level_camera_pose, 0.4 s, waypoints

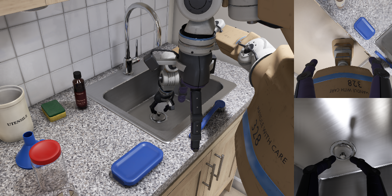R 69 778 1026, -11 95 31, -94 0 -34, 34, tips 0 -26 146, 0 25 146. L 83 335 419, 0 100 0, -5 0 100, 126, tips 0 75 146, 0 -74 147. Camera 832, 0 57 82, 100 -1 0
R517694506489595531406500466034t500500500i500500500 L521584355500600500495500600126t500500500i500500500

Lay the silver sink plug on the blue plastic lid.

R516701510489595530406500466034
